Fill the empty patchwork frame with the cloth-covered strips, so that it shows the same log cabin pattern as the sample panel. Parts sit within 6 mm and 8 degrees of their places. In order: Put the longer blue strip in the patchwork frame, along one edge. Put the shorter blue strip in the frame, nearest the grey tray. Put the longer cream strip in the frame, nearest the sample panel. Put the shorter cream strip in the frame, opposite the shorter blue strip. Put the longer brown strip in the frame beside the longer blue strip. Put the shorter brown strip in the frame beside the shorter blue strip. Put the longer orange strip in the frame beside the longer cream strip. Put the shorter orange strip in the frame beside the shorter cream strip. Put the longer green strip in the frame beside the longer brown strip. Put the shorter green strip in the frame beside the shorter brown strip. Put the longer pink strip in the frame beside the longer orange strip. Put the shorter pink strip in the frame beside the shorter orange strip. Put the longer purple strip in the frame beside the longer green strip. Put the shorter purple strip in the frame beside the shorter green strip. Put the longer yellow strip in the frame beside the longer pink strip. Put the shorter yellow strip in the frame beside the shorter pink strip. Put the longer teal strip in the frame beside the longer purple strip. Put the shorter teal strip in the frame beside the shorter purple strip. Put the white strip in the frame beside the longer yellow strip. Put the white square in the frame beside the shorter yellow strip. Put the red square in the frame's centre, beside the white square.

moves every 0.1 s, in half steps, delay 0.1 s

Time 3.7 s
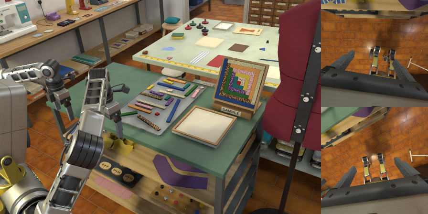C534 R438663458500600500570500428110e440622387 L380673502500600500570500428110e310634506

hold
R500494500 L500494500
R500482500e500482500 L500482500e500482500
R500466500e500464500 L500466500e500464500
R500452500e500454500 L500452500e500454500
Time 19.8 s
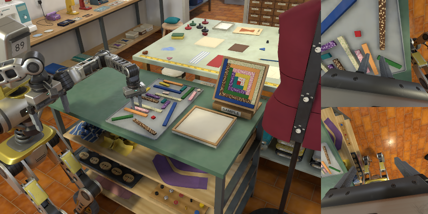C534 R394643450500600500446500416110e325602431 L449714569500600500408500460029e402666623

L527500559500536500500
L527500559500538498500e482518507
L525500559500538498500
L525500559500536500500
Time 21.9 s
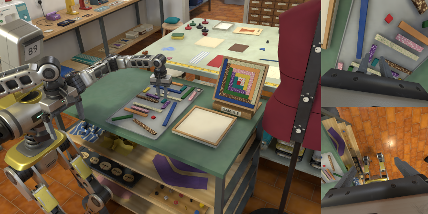C534 R412643436500600500445500416110e344602419 L485714587500600499405500532029e418669613

B530499497
B514500498
hold
hold
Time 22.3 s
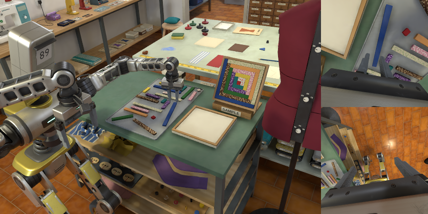C534 R424643426500600500444500417110e355602411 L498714578499600500405500533029e431669604

hold
hold
hold
hold
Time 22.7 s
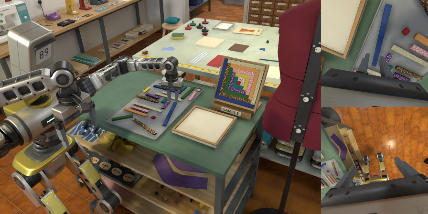C534 R423643427500600500444500417110e354602411 L497714578500600500405500533029e430669604

L489500516500496500500
L481500529500494500500
L485500523
hold
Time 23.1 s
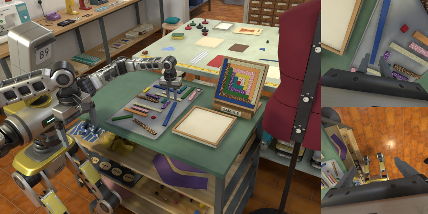C534 R423643427500600500444500417110e354602411 L494714582500600499405500530029e428671605

L500500500
hold
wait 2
L493516478
L488532457
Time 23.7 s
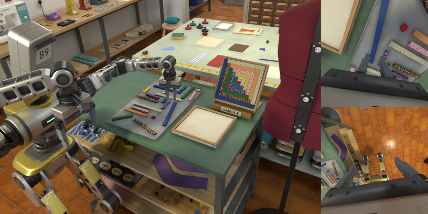C534 R423643427500600500444500417110e354602411 L494714582500600500405500530029e427671606

L484538449
L486538451
L491538470
L496536490
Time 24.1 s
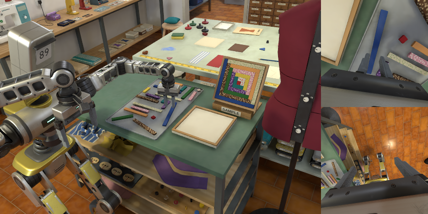C534 R423643427500600500444500417110e354602411 L492721573500600500405500530029e428670606

L500524500
hold
L500500500
hold
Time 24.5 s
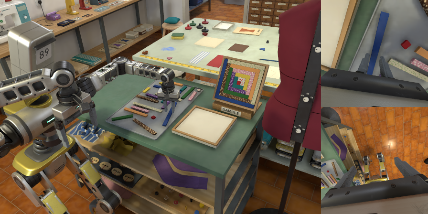C534 R423643427500600500444500417110e354602411 L491727571500600500405500530029e428670605

hold
L500510500
L500522500
L500526500
L500524500
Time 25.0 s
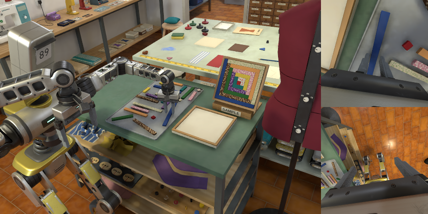C534 R423643427500600500444500417110e354602411 L491729571500600500405500530029e428670605

L500516500
hold
hold
L500496502
L500488502
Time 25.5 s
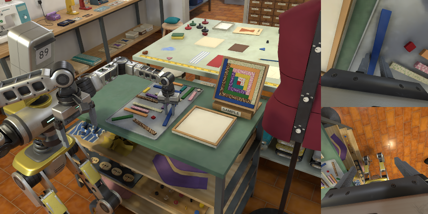C534 R423643427500600500444500417110e354602411 L491731571500600500405500530029e428670605

L500488500e498508500
hold
hold
hold
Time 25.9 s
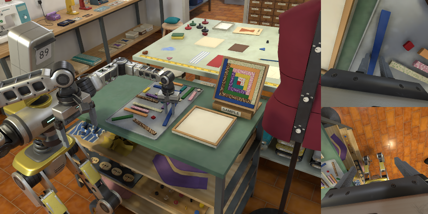C534 R423643427500600500444500417110e354602411 L491730571500600500405500530029e428671605

L500500500500500500471
hold
hold
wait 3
L500484500
